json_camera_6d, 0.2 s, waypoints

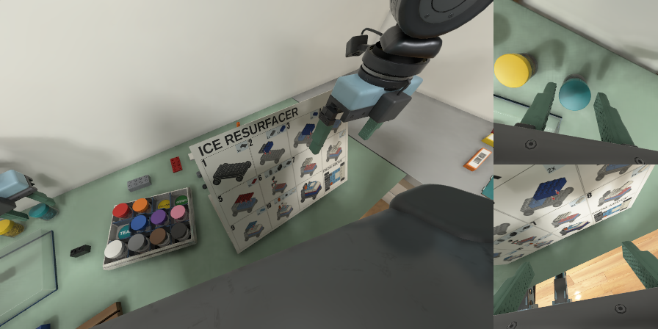R 189 -50 327, 0 60 80, 95 -26 20, 110. L -571 120 445, -10 54 84, 69 -57 45, 48. Base. Camera 476, 0 -60 -80
{"right": {"position": [0.189, -0.050, 0.327], "rotation": [-0.326, -0.757, 0.566, 0.945, -0.261, 0.196], "gripper": 0.110}, "left": {"position": [-0.571, 0.120, 0.445], "rotation": [-0.719, -0.622, 0.309, 0.687, -0.571, 0.449], "gripper": 0.048}, "base": [0.000, 0.000, 0.000]}

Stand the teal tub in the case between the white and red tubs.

{"right": {"position": [0.189, -0.049, 0.328], "rotation": [-0.327, -0.757, 0.566, 0.945, -0.262, 0.196], "gripper": 0.110}, "left": {"position": [-0.571, 0.120, 0.444], "rotation": [-0.730, -0.612, 0.304, 0.676, -0.580, 0.454], "gripper": 0.033}, "base": [0.000, 0.000, 0.000]}
